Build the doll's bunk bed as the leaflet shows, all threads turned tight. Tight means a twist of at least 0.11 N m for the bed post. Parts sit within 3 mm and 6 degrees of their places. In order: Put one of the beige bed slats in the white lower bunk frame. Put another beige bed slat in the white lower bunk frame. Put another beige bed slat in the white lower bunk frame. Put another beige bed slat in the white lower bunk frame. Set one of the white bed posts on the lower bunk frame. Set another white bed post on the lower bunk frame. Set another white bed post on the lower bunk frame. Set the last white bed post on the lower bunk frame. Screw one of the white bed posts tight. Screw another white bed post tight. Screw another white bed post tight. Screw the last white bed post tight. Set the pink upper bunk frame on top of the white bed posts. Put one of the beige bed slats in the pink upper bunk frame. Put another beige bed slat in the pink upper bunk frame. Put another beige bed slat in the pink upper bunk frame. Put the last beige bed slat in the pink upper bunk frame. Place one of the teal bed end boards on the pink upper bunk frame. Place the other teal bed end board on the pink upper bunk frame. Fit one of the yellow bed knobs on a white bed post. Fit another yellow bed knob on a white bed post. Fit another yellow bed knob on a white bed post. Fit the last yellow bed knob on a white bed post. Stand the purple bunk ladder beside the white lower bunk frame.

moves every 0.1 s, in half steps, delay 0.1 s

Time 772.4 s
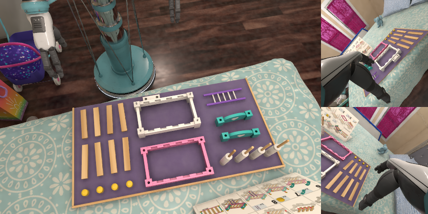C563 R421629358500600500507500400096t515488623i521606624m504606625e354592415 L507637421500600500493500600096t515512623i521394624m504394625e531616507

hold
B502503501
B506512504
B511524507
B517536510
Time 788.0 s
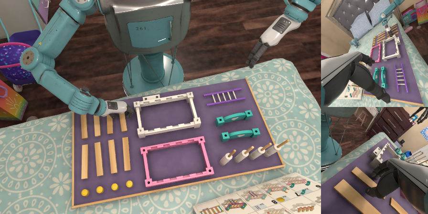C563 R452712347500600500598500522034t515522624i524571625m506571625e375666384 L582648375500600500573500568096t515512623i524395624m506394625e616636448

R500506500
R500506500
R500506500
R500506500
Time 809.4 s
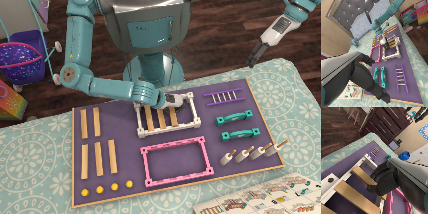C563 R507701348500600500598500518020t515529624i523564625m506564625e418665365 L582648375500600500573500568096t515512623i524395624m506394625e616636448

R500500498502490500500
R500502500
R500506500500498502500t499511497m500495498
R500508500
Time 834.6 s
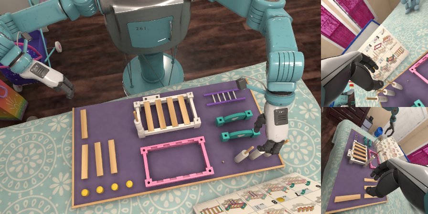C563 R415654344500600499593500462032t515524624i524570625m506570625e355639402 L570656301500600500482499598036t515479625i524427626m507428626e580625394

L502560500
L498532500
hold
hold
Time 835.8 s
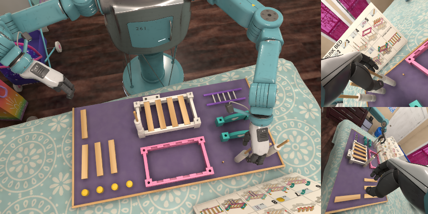C563 R415654344500600499593500462032t515524624i524570625m506570625e355639402 L570687301500600500481500598032t515477625i524430626m507430626e584639396

L500524500t500495500i500507500m500506500
Lt500495500m500505500
Lt500499500i500502500m500501500
Lt500493498i499505498m499504498
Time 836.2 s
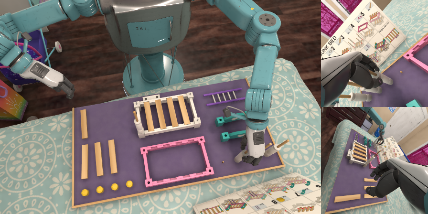C563 R415654344500600499593500462032t515524624i524570625m506570625e355639402 L570692301500600500481500598020t515471625i524437626m507436626e584640396

Lt501484495i499509497m499508496
Lt502481494i499510497m499509496
Lt502486496i499507498m500506498
Lt502486496i499508498m500507498
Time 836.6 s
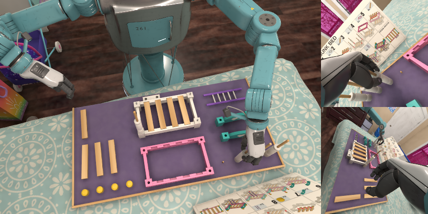C563 R415654344500600499593500462032t515524624i524570625m506570625e355639402 L570692301500600500481500598016t515469624i524439625m506437625e584640396

hold
hold
L500488500t501487497i498507498m500506498
L500476500t501488497i498506498m500505498
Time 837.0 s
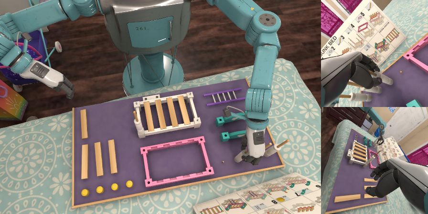C563 R415654344500600499593500462032t515524624i524570625m506570625e355639402 L570691301500600500481500598016t515470624i524439626m506438625e584640396

L500464500t501489497
L498462500500502500500i499505498
L489464506502506500500t501490497m500504498e503476504
L472470515500514500500
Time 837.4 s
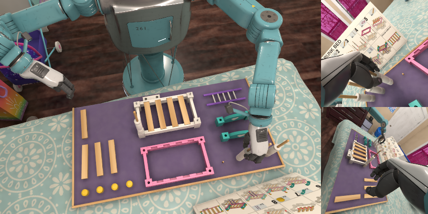C563 R415654344500600499593500462032t515524624i524570625m506570625e355639402 L569683301500600500483500599017t515470624i524439625m506437625e585636396

L441480531500528500500
L413486547500542500500
L395488558500552500500t501488496i499507498m500506498
L386488562502558500500t502485496i499508498m499507498e512496510
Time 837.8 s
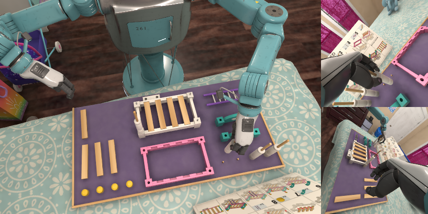C563 R415654344500600499593500462032t515524624i524570625m506570625e355639402 L553679311500600499511501599017t515470624i524439625m507437625e589635400

L382488565502560502500t502483495i498509497m499508497e502494502
L380488565502560502500t502482495
L380488565500558502500t502483495
L380488565500558502500t502484495
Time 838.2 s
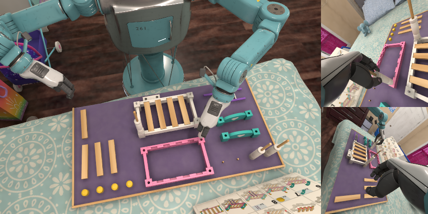C563 R415654344500600499593500462032t515524624i524570625m506570625e355639402 L528677325500600499552500586016t515469624i524439625m506438625e589635399

L380488563502560500500
L382488563502560500500t502485495m500507497e460496471
L382488565500558502500t501488497i499507498m500506498e453496468
L384488565500558502500t501490497i499506498m500505498e443500466
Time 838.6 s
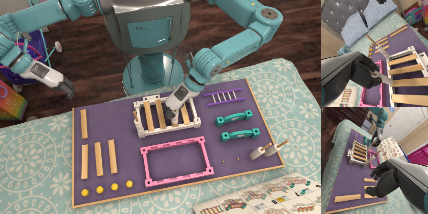C563 R415654344500600499593500462032t515524624i524570625m506570625e355639401 L502674338500600499583500556016t515469624i523439625m506438625e581635393

L382488565502558500500t501488497i499507498e432504464
L384488563502558500500t501490497i499505498m500504498e422502464
L393490557500554502500
L408492550500546502500
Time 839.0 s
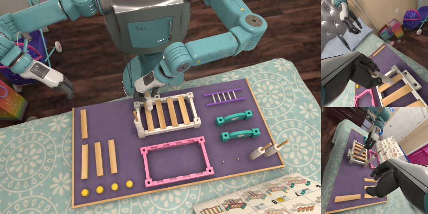C563 R415654344500600499593500462032t515524624i524570625m506570625e355639401 L478672352500600500599500516017t515470624i524438625m506437625e565635386

L439506534500530500500i499506498m500505498
L467522518500516500500t501488496i499507498m500506498
L489520506t501487496
hold
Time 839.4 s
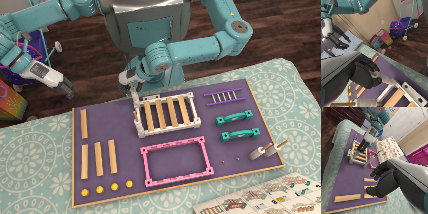C563 R415654344500600499593500462032t515524624i524570625m506570625e355639401 L469674357500600500600500501016t515469624i524438625m506437625e557638384

Li499508498
hold
L500500500
L498504502498500502500
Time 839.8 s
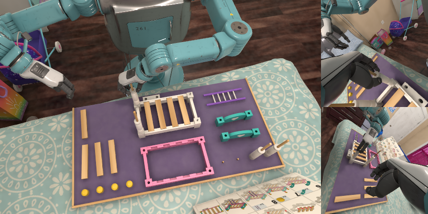C563 R415654344500600499593500462032t515524624i524570625m506570625e355639402 L469674357500600500600500501016t515469624i524439625m506437625e557638384

L499506504497500505500
hold
hold
L500500500
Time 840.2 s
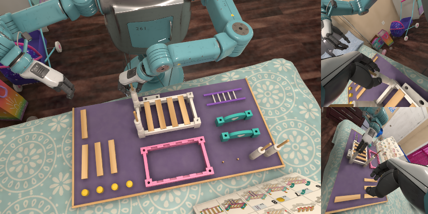C563 R415654344500600499593500462032t515524624i524570625m506570625e355639402 L469675357498600499600502501016t515469624i524439625m506437625e558639384

hold
L500502500t502488497i498507498
L500506500
L500510500
L500510502
L500510502t501489497m500505498
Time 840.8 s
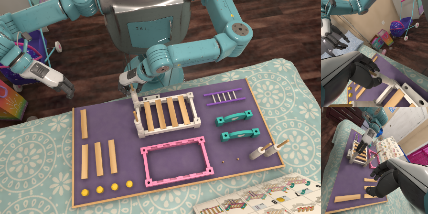C563 R415654344500600499593500462032t515524624i524570625m506570625e355639402 L469677357498600499600502501016t515470624i524439626m506437625e559640384

L500510500i499506498
L500508500
L500504500
hold
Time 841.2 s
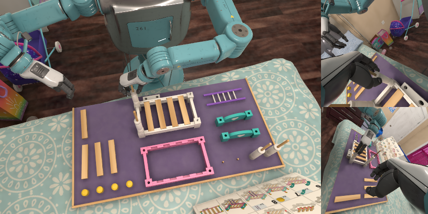C563 R415654344500600499593500462032t515524624i524570625m506570625e355639402 L469678358498600499600502501018t515470624i524438626m506437625e559641384

Lt502487497i499507498m500506498
Lt501488497m500505498
Lt501495499i499503499m500502499
Lt500501500i500499500m500499500
Lt500501500m500499500
Lt500502500i500498500m500498500
Lt500502500i500498500m500498500
L500500500t500501500i500499500m500499500
L500482500t500506500i500492500m500494500
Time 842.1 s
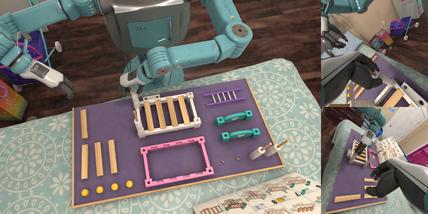C563 R415654344500600499593500462032t515524624i524570625m506570625e355639402 L469679358498600499600502501022t515472624i524436626m506435625e559641384

L500456500t500506500i500492500m500493500
L500420500e494450499
L500394500e490434500
L507386497500496500500e493434503
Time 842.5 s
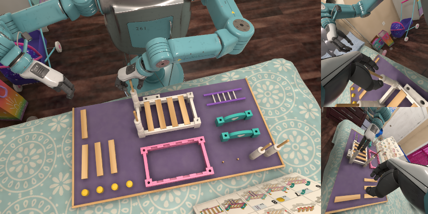C563 R415654344500600499593500462032t515524624i524570625m506570625e355639402 L469663357498600498600502501035t515478624i524428626m506428625e558631384

L519398490500490500500e501444506
L549430477500474500500e531458514
L582468462500458500500e563476523
L609490451500446500500
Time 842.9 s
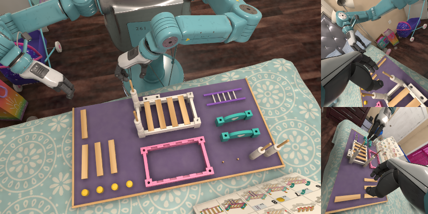C563 R414654344500600499593500462032t515524624i524570625m506570625e355639402 L479648353498600498598502519035t515478624i524428626m506428625e564622387

L618500447502438500500
L620500445502436500500
L622498445500438498500
L622500445500438498500e556484540
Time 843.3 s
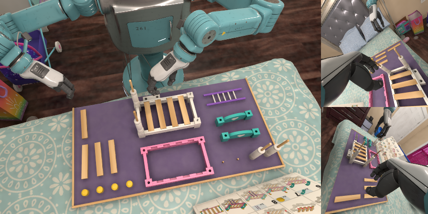C563 R415654344500600499593500462032t515524624i524570625m506570625e355639402 L505648341499600498579502561035t515478624i524428626m506428625e581622395

L621500443502436500500
L621500443502436500500
L622500445500438498500
L622500445500438498500
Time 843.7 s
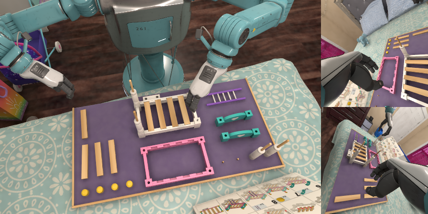C563 R415654344500600499593500462032t515524624i524570625m506570625e355639401 L531648329500600499543501590035t515478624i524428626m506428625e589620402

L622500445500436500500
L620500443500436500500e501488504
L620500443500436498500e491484498
L620500445500438498500
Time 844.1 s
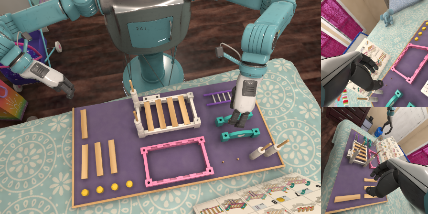C563 R415654344500600499593500462032t515524624i524570625m506570625e355639401 L557647316500600500496500600035t515478624i524428626m506428625e590618403

L620502445500438498500
L610510449500442498500
L593520454500450498500
L561550468500466498500
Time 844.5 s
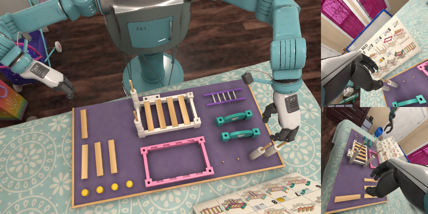C563 R415654344500600499593500462032t515524624i524570625m506570625e355639401 L581649306499600500456500590035t515478624i524428626m506428625e583618398

L530580484500484498500
L509582494e515534503
L502564498e513524504
L498536498
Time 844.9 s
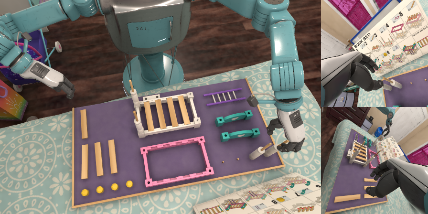C563 R415654344500600499593500462032t515524624i524570625m506570625e355639401 L585664304500600500449500586035t515478624i524428626m506428625e584625397

hold
hold
hold
L500518500
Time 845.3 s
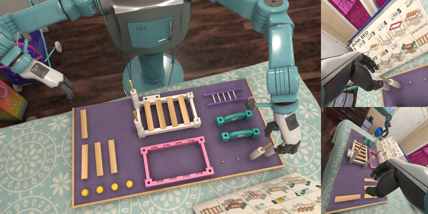C563 R415654344500600499593500462032t515524624i524570625m506570625e355639401 L585666304500600500449500586035t515478624i524428626m506428625e584626397

L500538500
L500558502500498500500
L500570500
L500576500
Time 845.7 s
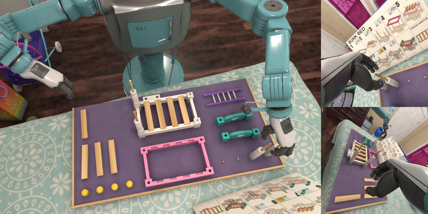C563 R415654344500600499593500462032t515524624i524570625m506570625e355639401 L585677304500600500449500586035t515478624i524428626m506428625e586631397

L500572500t500497500i500504500m500503500
L500560500t500495500i500506500m500508500e500522502
L500544500i500506500m500507500
R500500500 L500522500t500496500i500506500m500505500
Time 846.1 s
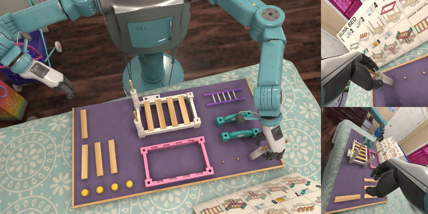C563 R415654344500600499593500462032t515524624i524570625m506570625e355639402 L585690304500600500449500586026t515474624i524433626m506434625e586637397

L500508500t500496500i500505500m500504500
Lt500496500
Lt500496500i500504500m500504500
Lt501496499i499504499m500502499
Lt502485496i499508497m500507497
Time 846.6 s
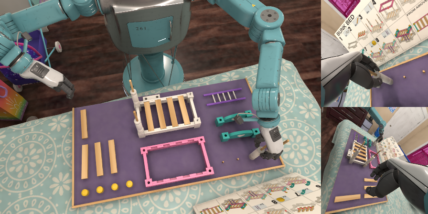C563 R415654344500600499593500462032t515524624i524570625m506570625e355639401 L585691304500600500449500586019t515471625i524438626m506437626e586637397

Lt503476491i498512495m499511494
Lt502479493i498510496m499509496
Lt501485496i498508498m500507498
Lt501487496
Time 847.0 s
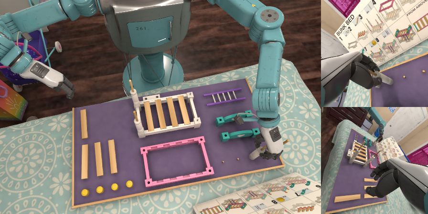C563 R415654344500600499593500462032t515524624i524570625m506570625e355639401 L585691304500600500449500586016t515469624i524439625m506438625e586637397

Li499508498
Lt501488497m500506498
L500498500t501489497i499507498
L500488500i499506498m500505498
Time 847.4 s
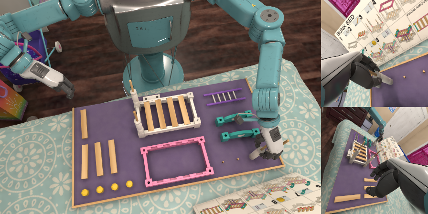C563 R415654344500600499593500462032t515524624i524570625m506570625e355639401 L585691304500600500449500586017t515470624i524439626m507438625e586637397

L500476500t501490497
L500466500
L496460503500502500500m499504498
L485462509500508500500
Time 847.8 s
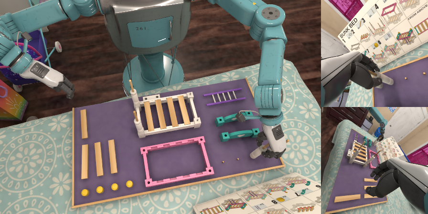C563 R415654344500600499593500462032t515524624i524570625m506570625e355639401 L585685304500600500449500586017t515471624i524439625m507438625e586634397

L469468520500518500500t501489497m499505498
L438474540500536500500t501488497m500505498
L409476558500552500500e545484542
L391476569500562502500t501486496i499507498m500506498e538482538
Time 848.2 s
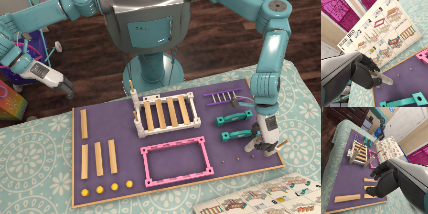C563 R415654344500600499593500462032t515524624i524570625m506570625e355639401 L572679312501600499472501596017t515470624i524439625m506438625e593631403

L384478575502566502500t501485496i498508498
L380476575502568502500t502483495i498509497m500508497
L382476575502568502500
L391478569502564502500t502484495
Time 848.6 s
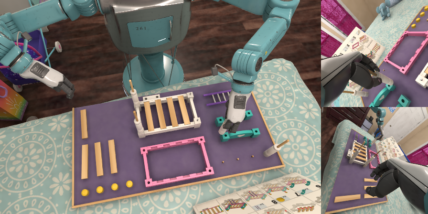C563 R415654344500600499593500462032t515524624i524570625m506570625e355639402 L547674328500600499520501598016t515470624i524439625m506438625e598629409

L404484561502556502500t502485495i499508497m500507497
L432502541500538502500e495498495
L462518523500522502500
L483518509
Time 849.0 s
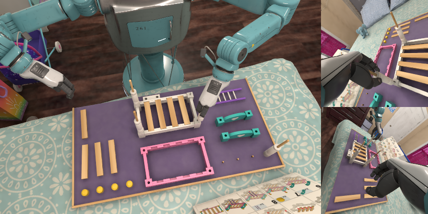C563 R415654344500600499593500462032t515524624i524570625m506570625e355639402 L533673337500600499548501588016t515470624i524439625m507438625e598629408

hold
hold
hold
L502502500
L502506498
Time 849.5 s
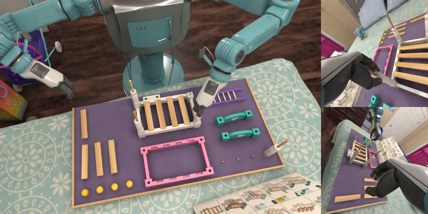C563 R415654344500600499593500462032t515524624i524570625m506570625e355639402 L532675338499600500549500587016t515470624i524439625m507438625e598630408

L502510498
L502512498
L502510498
L500510500
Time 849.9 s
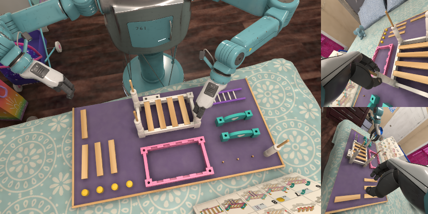C563 R415654344500600499593500462032t515524624i524570625m506570625e355639402 L532677337500600500549500587016t515470624i524439625m507438625e598631408

L500512500
L500508500
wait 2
Lt501489497i499505498m499505498
Lt500497500i500501500m500501500
Lt500501500i500499500m500499500
Lt500502500i500499500m500498500
Lt500502500i500498500m500498500
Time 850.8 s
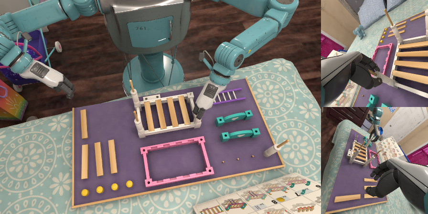C563 R415654344500600499593500462032t515524624i524570625m506570625e355639402 L532678337499600500549500587020t515472624i525437625m507437625e598632408

L500498500t500499500i500501500m500501500
L500478500t500503500i500497500m500497500
L502450500t500507500i500491500m500492500
L513418493500494500500i499489500
L530402486500486500500t500504500i499493500m500494500e497454505
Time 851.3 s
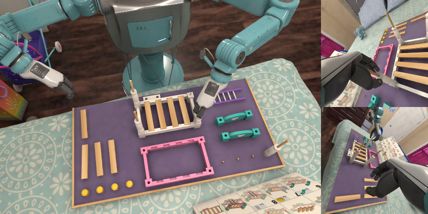C563 R415654344500600499593500462032t515524624i524570625m506570625e355639402 L533671337500600500548500588029t515476624i525432625m507432625e598628408

L562422472500472500500i499498500e502458512
L592454458500460500500
L611486451502452500500
L616504448502448498500
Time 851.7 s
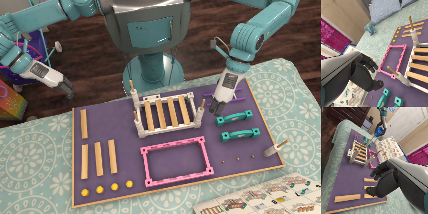C563 R415654344500600499593500462032t515524624i524570625m506570625e355639401 L548657330499600500527500596036t515479624i524428626m507428625e598622410

L618514445500446498500
L622516445498444498500
L624516444500444498500e485500483
L622516445500446498500e477500476
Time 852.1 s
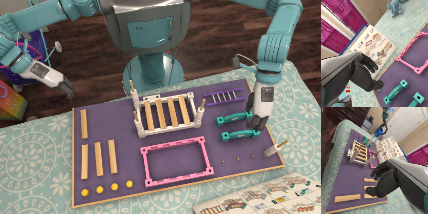C563 R415654344500600499593500462032t515524624i524570625m506570625e355639402 L574659318499600500487500599036t515479624i524428626m507428625e597623408

L614514448498448498500e469502465
L601518453500454498500e460508461
L569524467500468498500e465508468
L537532483500484498500
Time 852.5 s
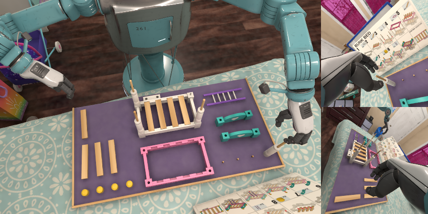C563 R415654344500600499593500462032t515524624i524570625m506570625e355639401 L596663308499600501453499588036t515479624i524428626m507428625e589624401

L515522493498494498500
L504510497
L500502498
L500500498500500498500
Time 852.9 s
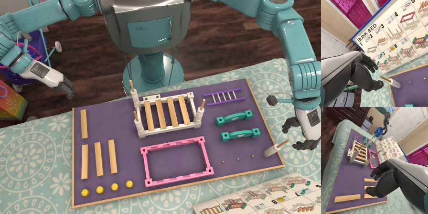C563 R415654344500600499593500462032t515524624i524570625m506570625e355639401 L600666306499600500449500586036t515479624i524428626m507428625e589626400

hold
L500504500
L500518500
L500536500
